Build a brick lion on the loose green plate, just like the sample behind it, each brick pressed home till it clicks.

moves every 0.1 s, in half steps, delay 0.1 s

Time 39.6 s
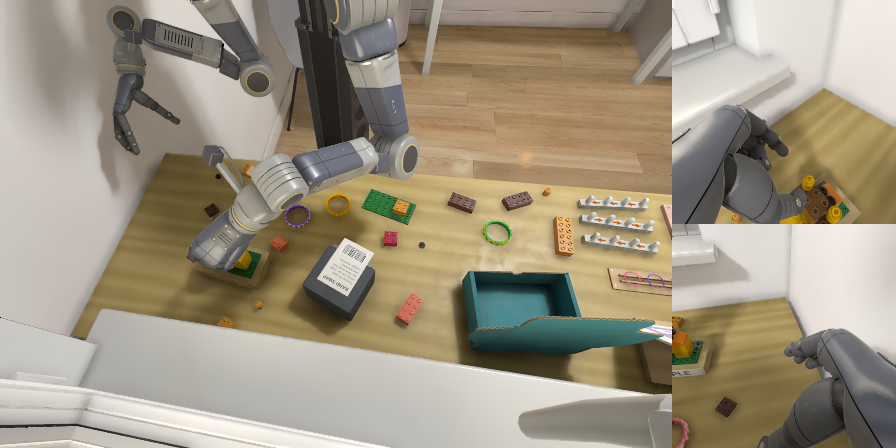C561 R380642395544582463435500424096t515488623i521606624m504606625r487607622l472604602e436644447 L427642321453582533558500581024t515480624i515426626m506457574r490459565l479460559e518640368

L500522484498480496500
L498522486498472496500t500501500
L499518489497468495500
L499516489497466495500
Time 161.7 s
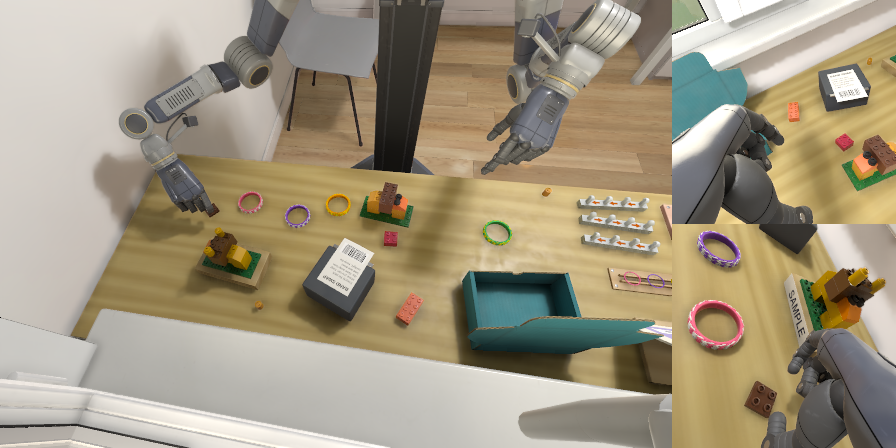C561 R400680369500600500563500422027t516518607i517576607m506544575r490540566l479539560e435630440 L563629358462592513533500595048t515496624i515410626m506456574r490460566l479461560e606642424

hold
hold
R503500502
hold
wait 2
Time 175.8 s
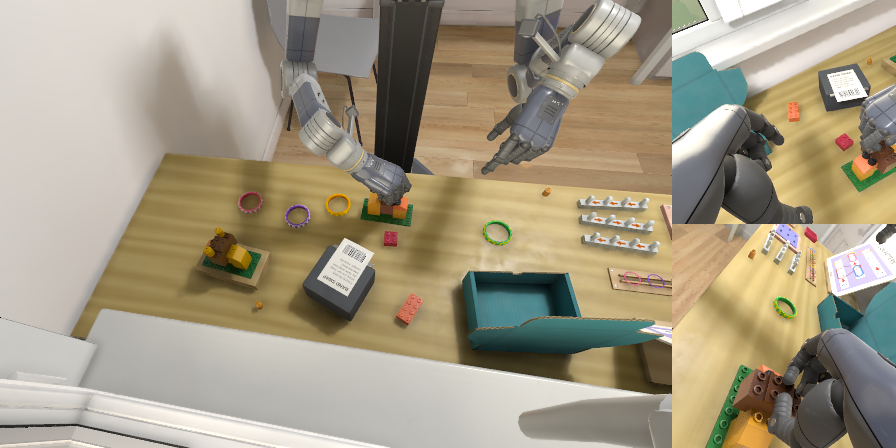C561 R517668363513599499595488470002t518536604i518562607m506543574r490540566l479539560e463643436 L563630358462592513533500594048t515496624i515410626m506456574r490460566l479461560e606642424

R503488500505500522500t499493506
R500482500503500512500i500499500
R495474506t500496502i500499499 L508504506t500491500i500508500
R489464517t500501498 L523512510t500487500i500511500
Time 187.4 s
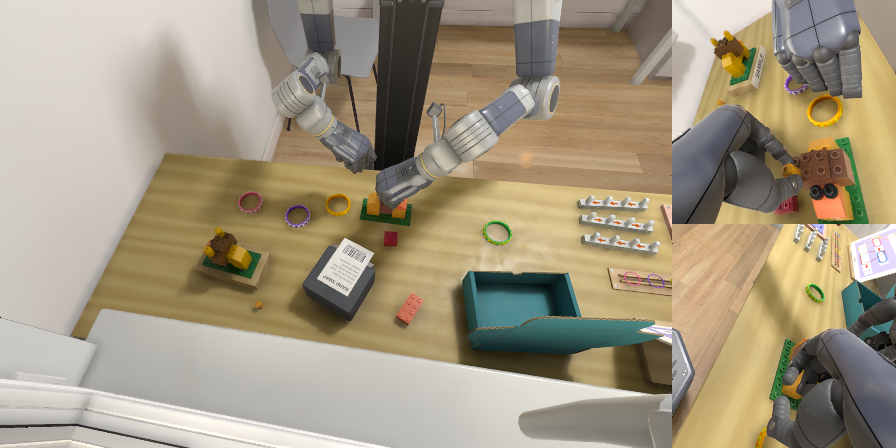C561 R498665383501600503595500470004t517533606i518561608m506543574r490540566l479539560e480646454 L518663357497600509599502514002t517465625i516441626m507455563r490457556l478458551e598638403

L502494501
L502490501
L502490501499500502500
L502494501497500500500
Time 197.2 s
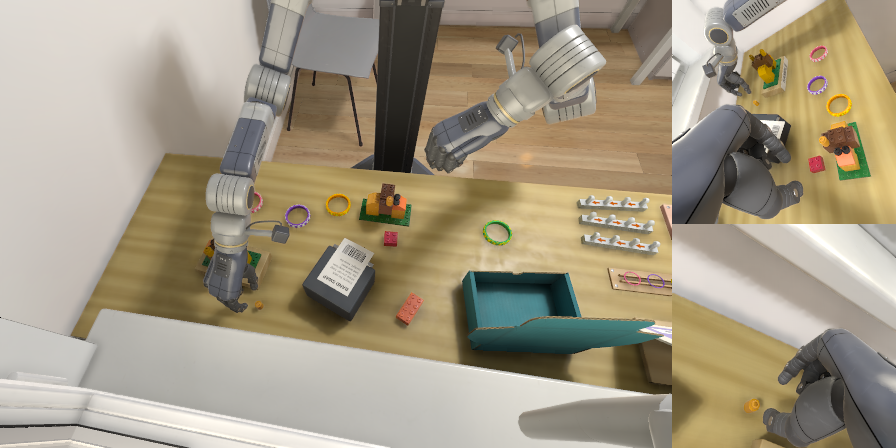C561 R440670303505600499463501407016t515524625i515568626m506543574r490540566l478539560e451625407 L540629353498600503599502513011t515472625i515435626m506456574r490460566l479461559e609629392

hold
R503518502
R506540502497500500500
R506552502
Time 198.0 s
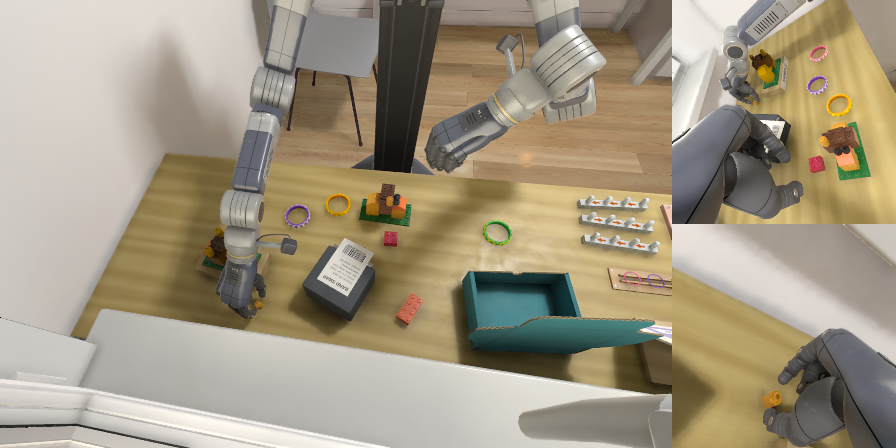C561 R441684303505600498463500407016t515524625i515568626m506543574r490540566l478539560e454627407 L540629353498600503599502513011t515472625i515435626m506456574r490460566l479461559e609629392

R500502503
R500498503
hold
Rt500506500i500496500
Ri500495500
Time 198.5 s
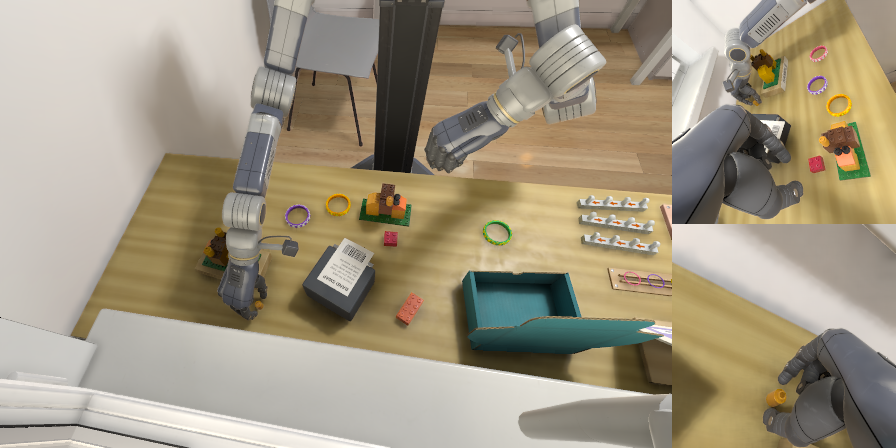C561 R441684303505600497463499407015t515525625i515568626m506543574r490540566l478539560e454627407 L540629353498600503599502513011t515472625i515435626m506456574r490460566l479461559e609629392

Rt500506500i500495500
Rt500505500i500494500
Rt499505500i500494500
Rt499505500i500494500
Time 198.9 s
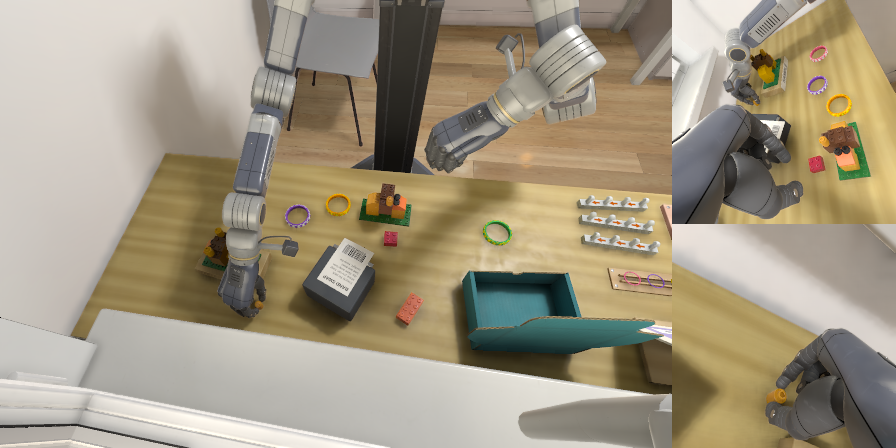C561 R441684303505600497463499407005t515532625i515561626m506543574r490540566l478539560e454627407 L540629353498600503599502513011t515472625i515435626m506456574r490460566l479461559e609629392

Rt500503499i501496499
Rt501509497i502490497m500500498r500500498l501500498
Rt502515494i503485494m500500497r500500497
Rt502518493i502483493m500500497r500500497l501500497
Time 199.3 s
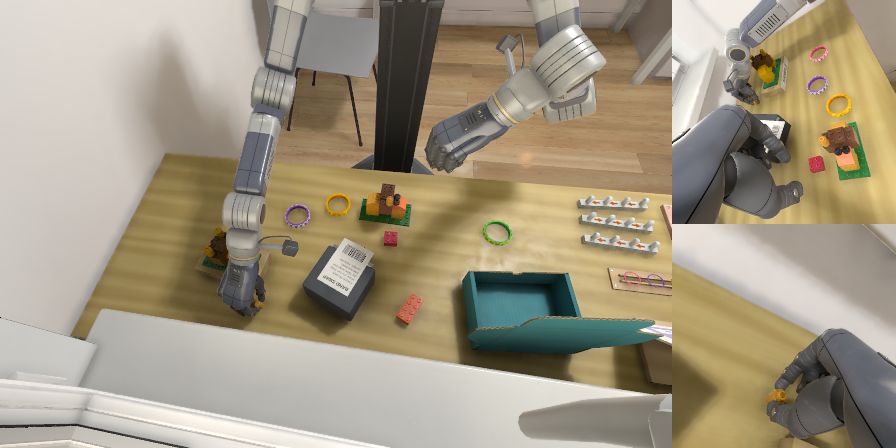C561 R441684303505600497463499407002t515534624i516559626m506543572r490540564l479539558e454627407 L540629353498600503599502513011t515472625i515435626m506456574r490460566l479461559e609629392

Rt502518494i502482493m500500497r500500497
Rm500500497r500500497l501500497
R500494503m500500497r500500497
R503480505m500500497r500500497l500500498
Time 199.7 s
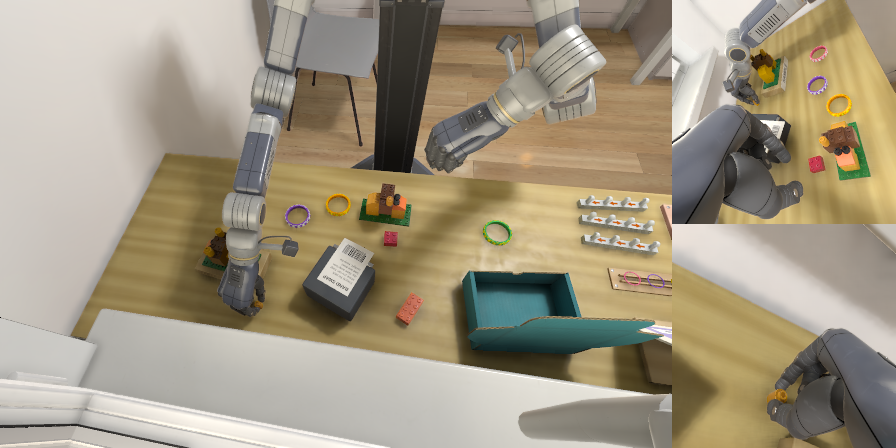C561 R441684303505600497463499407002t515534624i516559625m506544569r490540561l479539555e454627407 L540629353498600503599502513011t515472625i515435626m506456574r490460566l479461559e609629392

R510464510m500500497r500501497l500500498e492500507
R530454526500494500500e493512522
R551452542500484500500m500500497r500501498l500501498
R562458551502474501500
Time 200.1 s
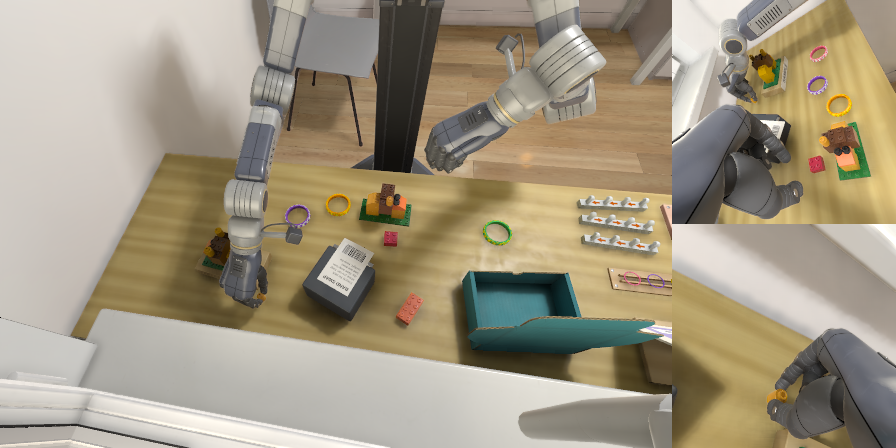C561 R447675308505600497468499405002t515534624i516559625m507544566r490541558l479539553e453630413 L540629353498600503599502513011t515472625i515435626m506456574r490460566l479461559e609628392

R563464552502466501500
R565470554501462498500m500501498r499501499l500501499
R565474554501462498500
R565474554500462500500
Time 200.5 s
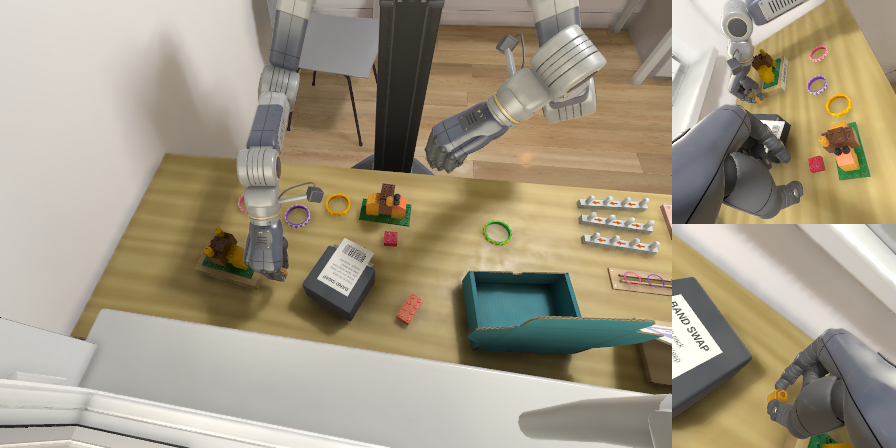C561 R461668320505600499494499400002t515534624i516559625m507545563r490542556l478541551e455636422 L540629353498600503599502513011t515472625i515435626m506456574r490460566l479461559e609628392

R565474554500462500500t503517494r500502499l500501500
R565474554501462498500
R565476554501462498500
R565478554501462498500
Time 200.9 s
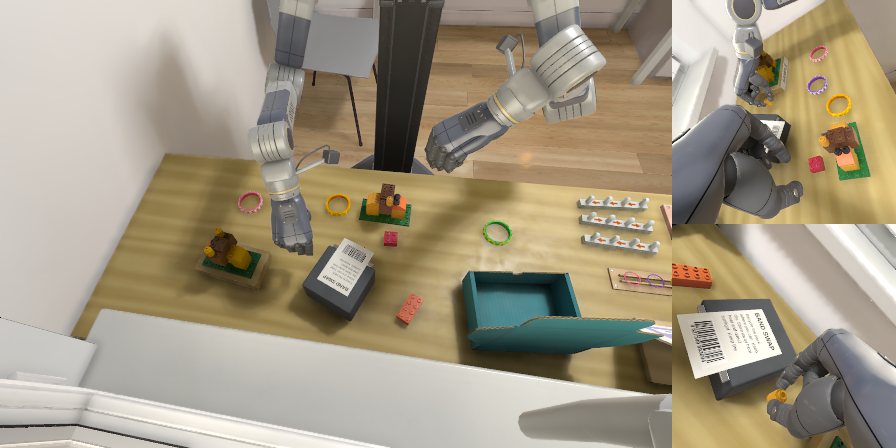C561 R475663331505600500522499403003t515534624i516559625m507545563r490543556l478542551e458639429 L540629353498600503599502513011t515472625i515435626m506456574r490460566l479461559e609628392

R565480554503462500500
R565482554502464501500
R565484554500464500500e503504512
R565486554501464498500
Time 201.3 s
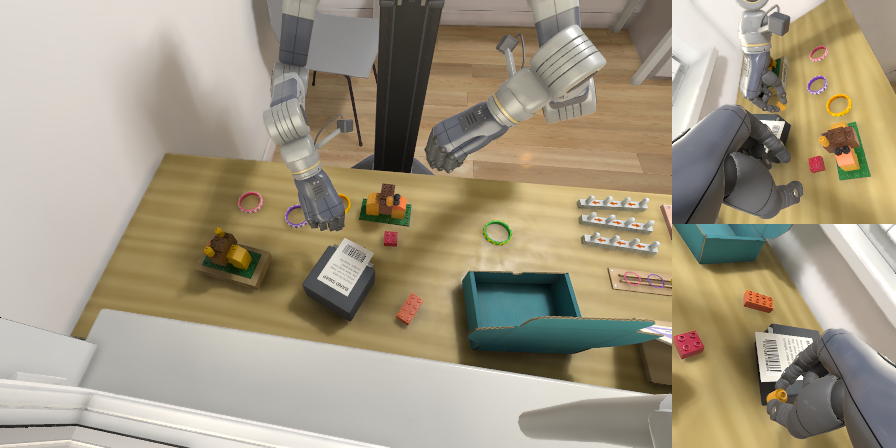C561 R490659343504600502549500413003t515534624i516559625m507545563r490543556l478542551e459641432 L540629353498600503599502513011t515472625i515435626m506456574r490460566l479461559e609628392

R565488554501464498500
R566488555501462498500
R566488555500462500500
R565490556500464500500
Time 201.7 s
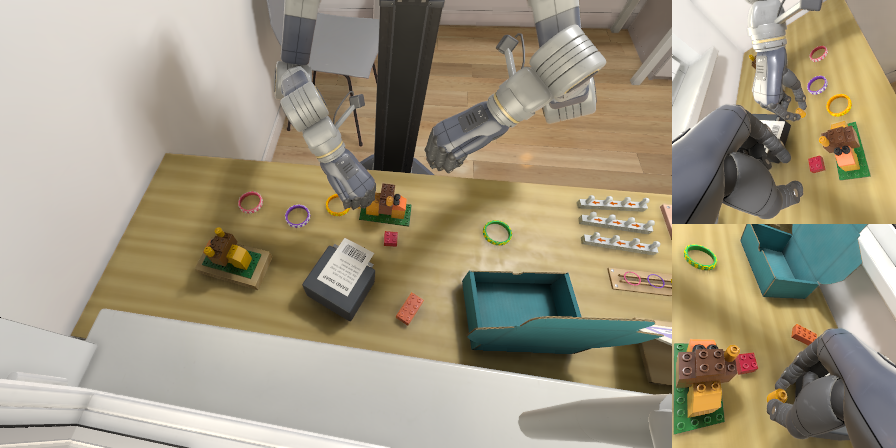C561 R504656355503600503571500430003t515534624i516559625m507545563r490543556l478542551e461642434 L540629353498600503599502513011t515472625i515435626m506456574r490460566l479461559e609628392

R567492558501466498500
R568498556501472498500
R562508551500480500500
R541520535
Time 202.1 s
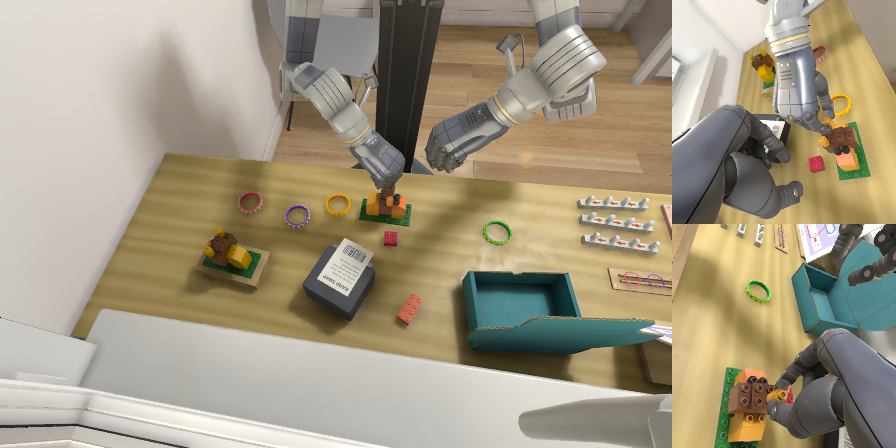C561 R518657367503600504585500447003t515534624i516559625m507545563r490543556l478542551e465643437 L540629353498600503599502513011t515472625i515435626m506456574r490460566l479461559e609628392

R519524518500498500500
R507516508
R500506503
hold
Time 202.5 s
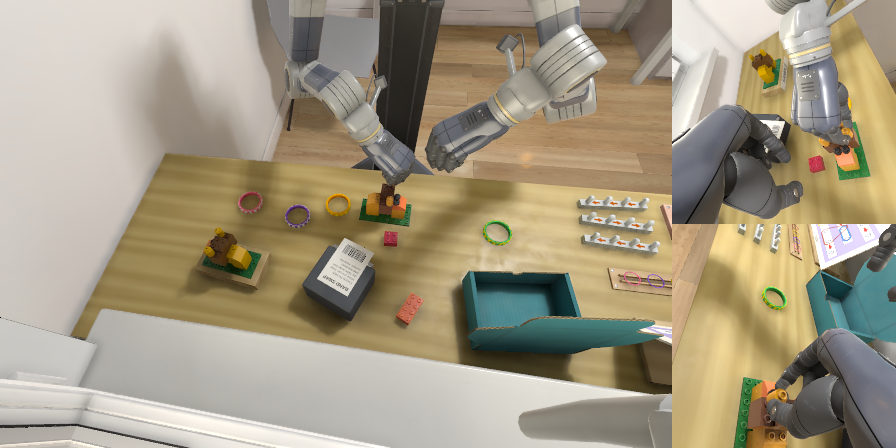C561 R521660369503600504585500448003t515534624i516559625m507545563r490543556l478542551e467644440 L541629353498600503599502513011t515472625i515435626m506456574r490460566l479461559e609628392

hold
R496506505498500496500
R493514505498500493500
R495510503499500494500
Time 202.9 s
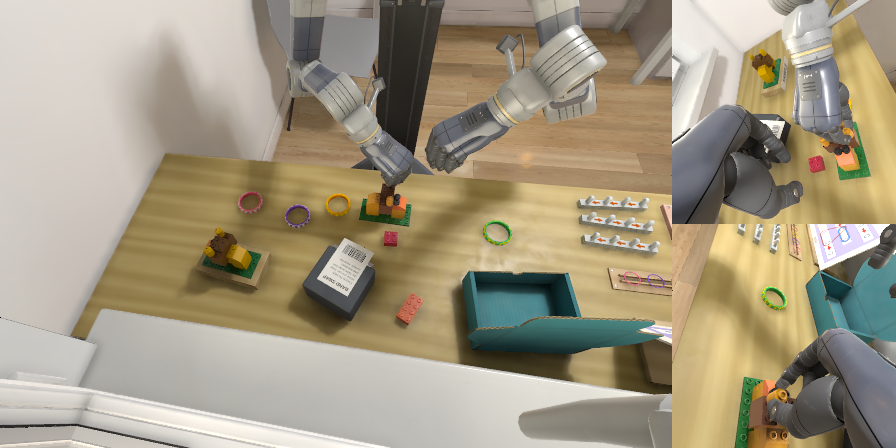C561 R520662369505600503585497448003t515534624i516559625m507545563r490543556l478542551e469645443 L541629353497600503599502513011t515472625i515435626m506456574r490460566l479461559e609628392

R497504500
R498502499
R500504500
R500502503
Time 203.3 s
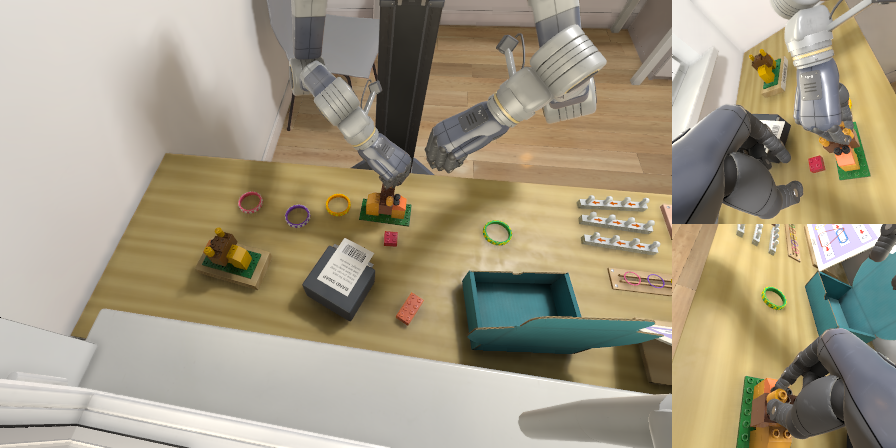C561 R520663369506600503585496447003t515534624i516558625m507545563r490543556l478542551e470645444 L540629353498600503599502513011t515472625i515435626m506456574r490460566l479461559e609628392

hold
hold
hold
R499496502
R499494502
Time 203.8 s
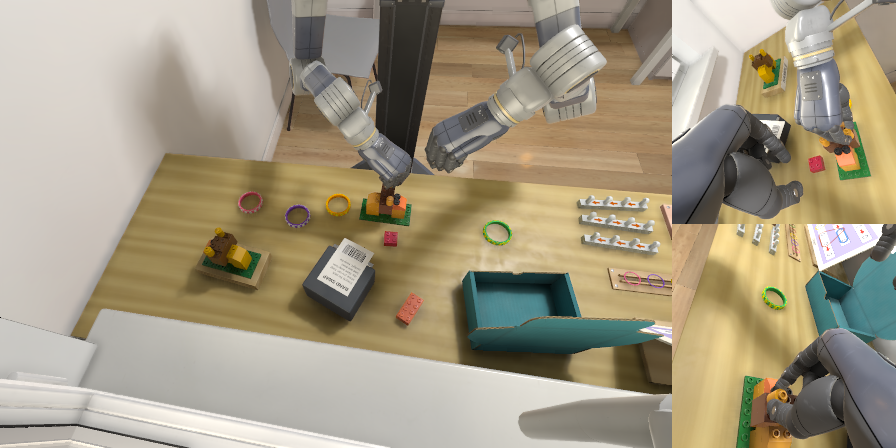C561 R520663369506600504585497447003t515534624i516559625m507545563r490543556l478542551e470645444 L541629353497600503599502513011t515472625i515435626m506456574r490460566l479461559e609628392

R500494503
hold
R500502503
R502506501
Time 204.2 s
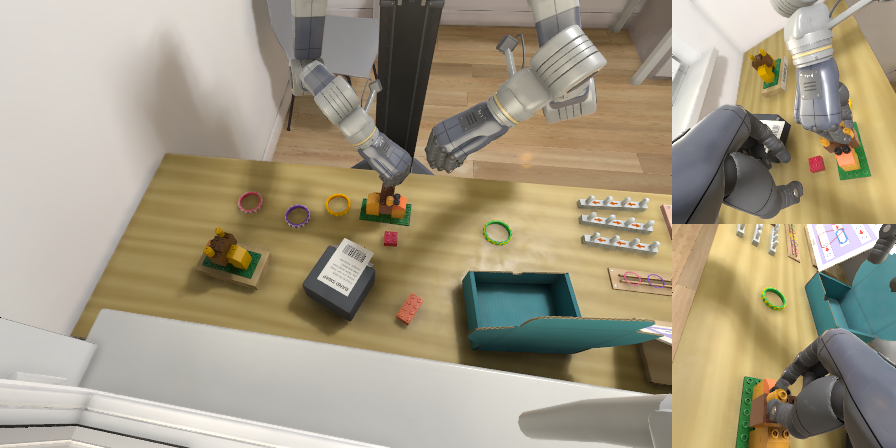C561 R520662369506600503585497447003t515534624i516559625m507545563r490543556l478542551e470645444 L541629353498600503599502513011t515472625i515435626m506456574r490460566l479461559e609628392

hold
hold
hold
R499504502
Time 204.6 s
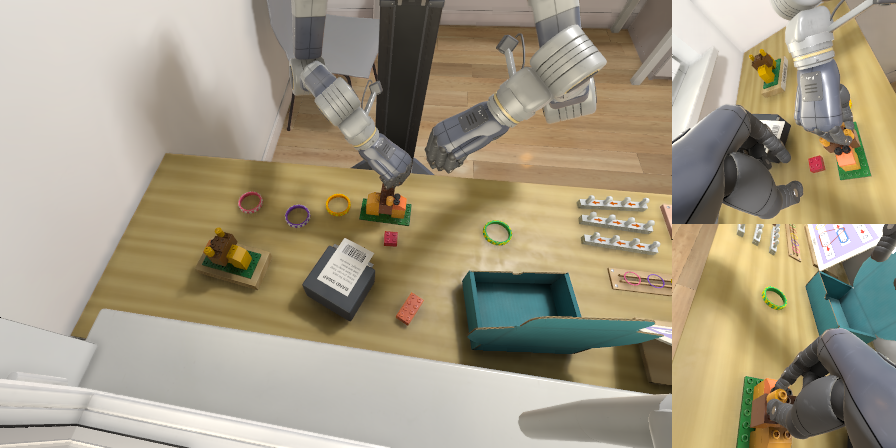C561 R520663369506600504585497448003t515534624i516559625m507545563r490543556l478542551e470645444 L541629353498600503599502513011t515472625i515435626m506456574r490460566l479461559e609628392

R499506502
R499506502
hold
hold
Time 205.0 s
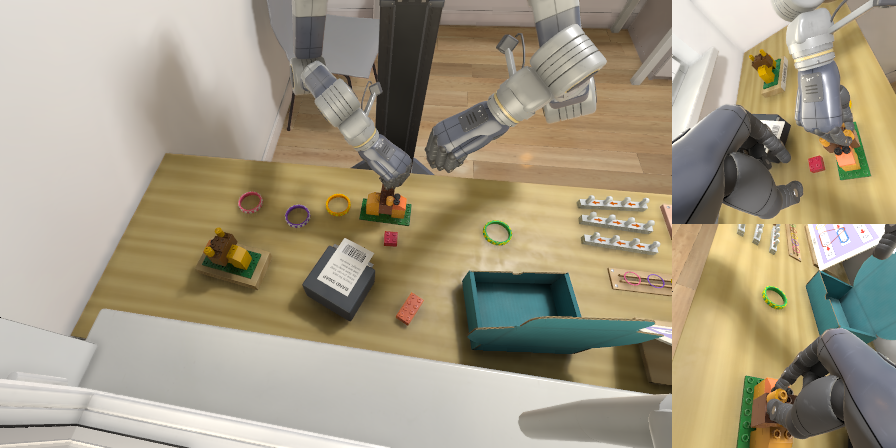C561 R520664369506600503585496448003t516534624i516559625m507545563r490543556l478542551e470645444 L541629353497600503599502513011t515472625i515435626m506456574r490460566l479461559e609628392

hold
R500506503
R500508503
hold
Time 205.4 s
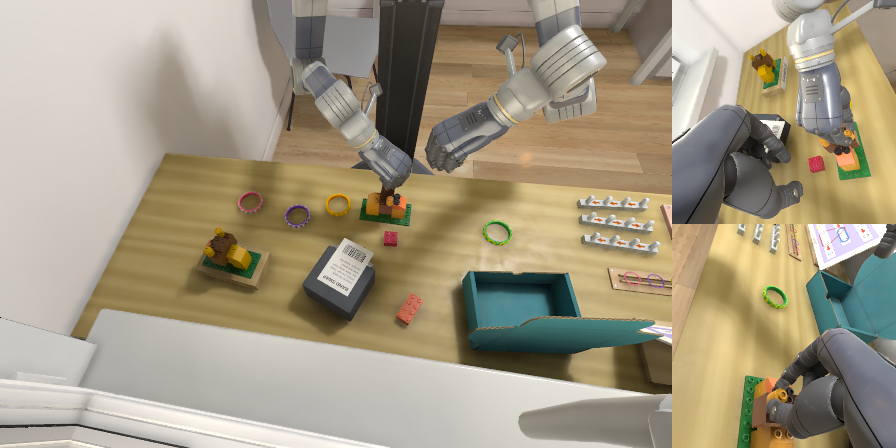C561 R520664369506600503585496447002t516534624i516558625m507545563r490543556l478542551e470645445 L541629353497600503599502513011t515472625i515435626m506456574r490460566l479461559e609628392

R498506503
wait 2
R500504503
R500502503t502513496i502487495
Rt501504499i501495499
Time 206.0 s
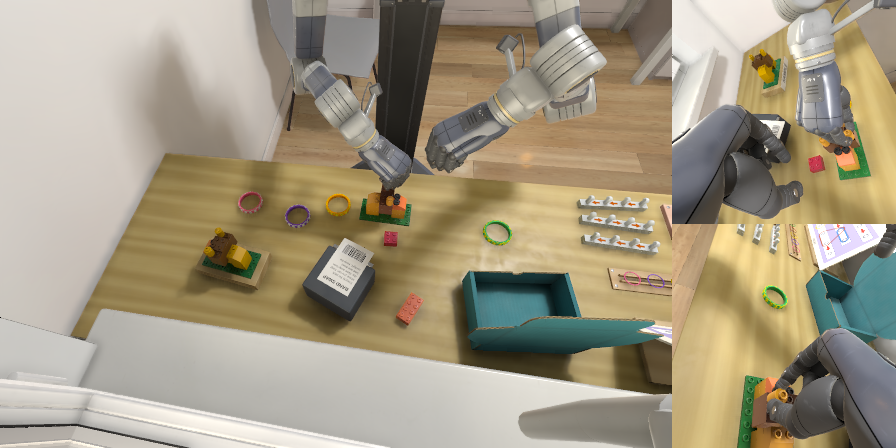C561 R520664369506600503585496447003t516534624i516559625m507545563r490543556l478542551e470645445 L540629353498600503599502513011t515472625i515435626m506456574r490460566l479461559e609628392

Rt500499500i500501500
Rt500498500i500502500
Rt500497500i499503500
R499500502t500496500i499504500
Rt500496500i500504500m500499505r500498504l501498502
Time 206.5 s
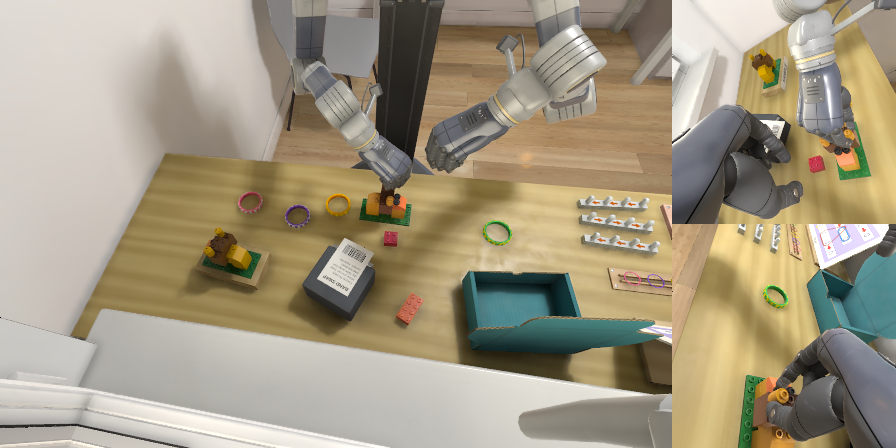C561 R520664369506600504585497447008t516530624i515563626m507545563r490543556l478542551e470645445 L541629353498600503599502513011t515472625i515435626m506456574r490460566l479461559e609628392

Rt500498500m500499504r500499503l500499503
Rm500499507r500498506l501498506
Rr500499504
R500496503m500501504r500500504l500500503 Lt500503500i500497500
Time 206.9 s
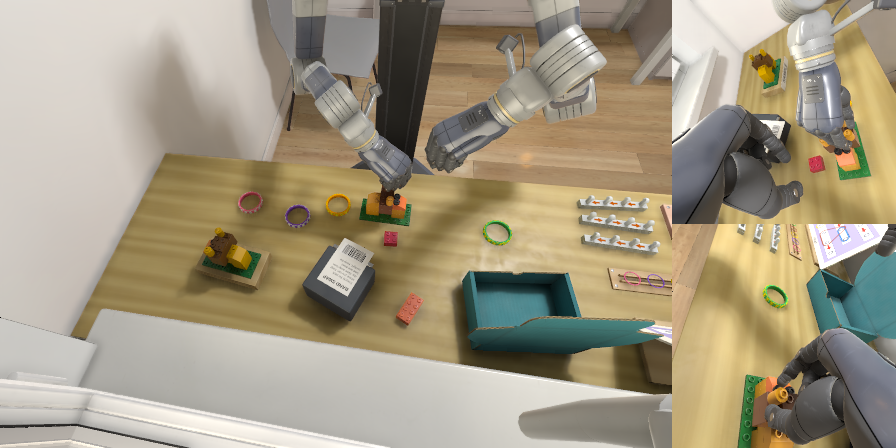C561 R520664369506600503585497447011t515528624i516566626m507543570r490541562l479539557e470645445 L541629353498600503599502513011t515472625i515435626m506456574r490460566l479461559e609628392

R496476505m500500502r500500502l500500502 Lt500512500i500489500
R491452505t500496500i500504499m499500502r500500502l500500502 Lt500519500i500481500
R476430511t500488500i500512499m499500502r500500502e468492470 Lt500524500i500476500
R460418519t500480500i500520500m500500502r500500502 Lt500526499i500474499
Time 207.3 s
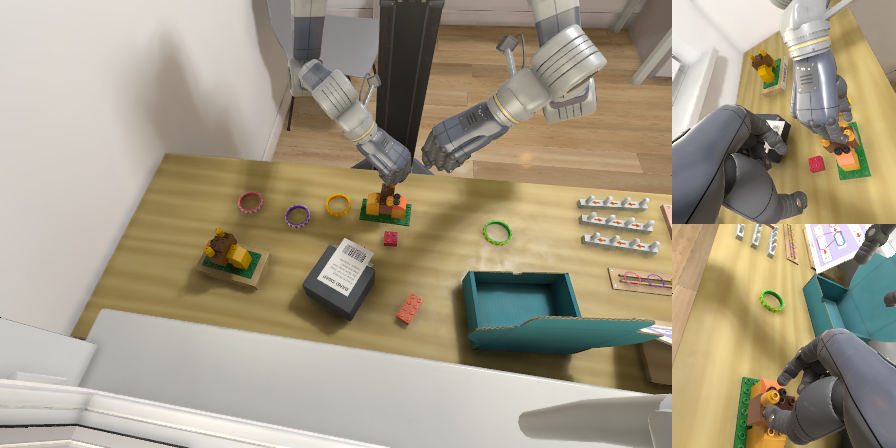C561 R519657370506600503585496448014t515526624i516568625m506544572r490541564l478539559e469645442 L541629353497600503599502513033t515486625i515420626m506456574r490460566l479461559e609628392

R450418524t499475500i499524500r500499501 Lt500522498i500479498
R449424526t500476500i500522500m500500501r500499501
R457440522t500479498i500519498
R469458516i500512498
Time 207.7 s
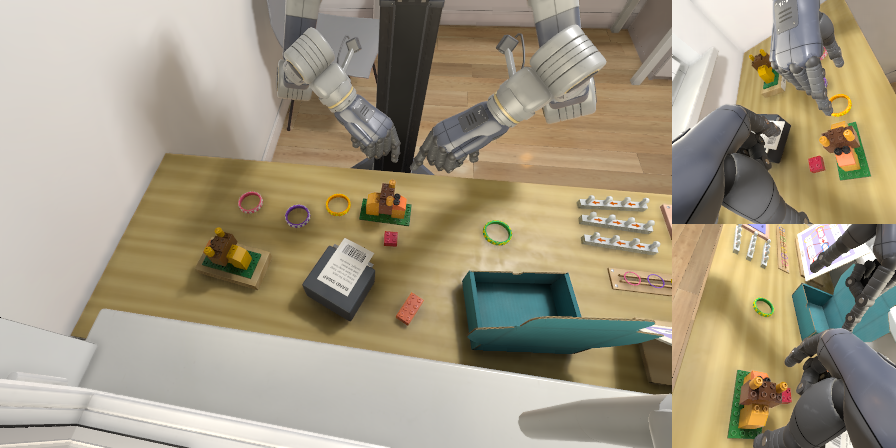C561 R507639375506600503585496447063t515494624i515600625m506544574r490540566l478539559e461642435 L540629353498600503599502513071t515512623i515396624m506456574r490460566l479461559e609628392

R484478510
hold
hold
hold
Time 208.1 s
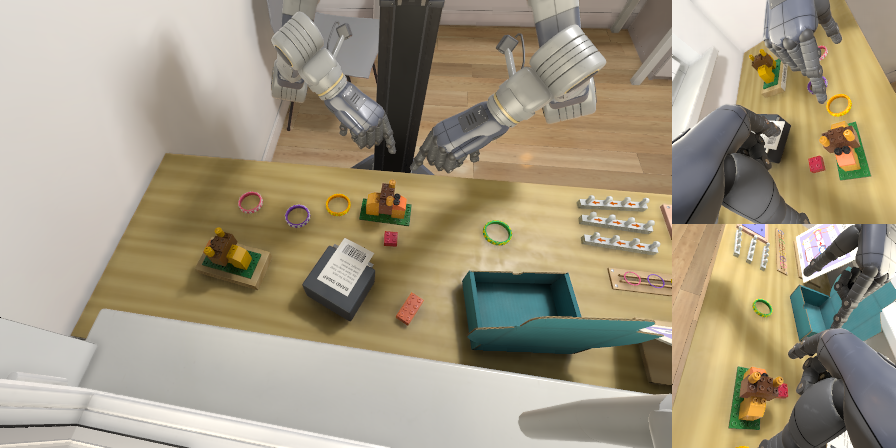C561 R505636376506600503585496448072t515488623i515606623m506544574r490540566l478539559e459641434 L540629353498600503599502513071t515512623i515396624m506456574r490460566l479461559e609628392

hold
hold
hold
hold
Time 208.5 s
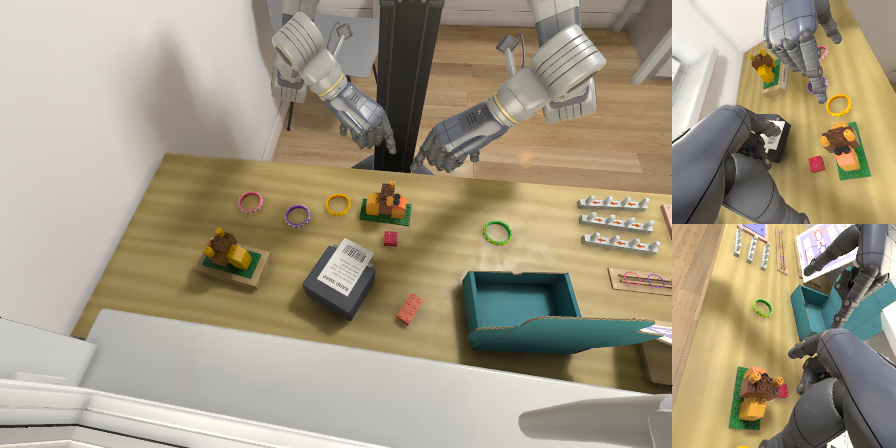C561 R505636376506600503585497448072t515488623i515606623m506544574r490540566l478539559e459641434 L540629353498600503599502513071t515512623i515396624m506456574r490460566l479461559e609628392

hold
hold
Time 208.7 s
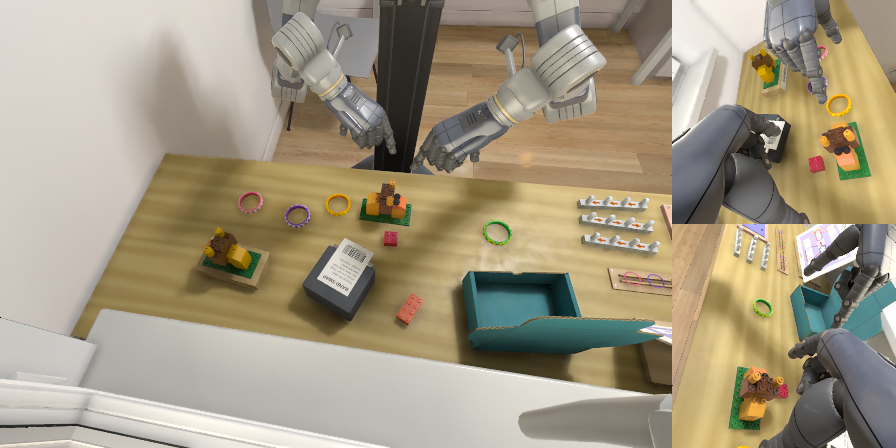C561 R505636376506600503585497448072t515488623i515606623m506544574r490540566l478539559e459641434 L540629353498600503599502513071t515512623i515396624m506456574r490460566l479461559e609628392

hold
hold
hold
hold
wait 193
done
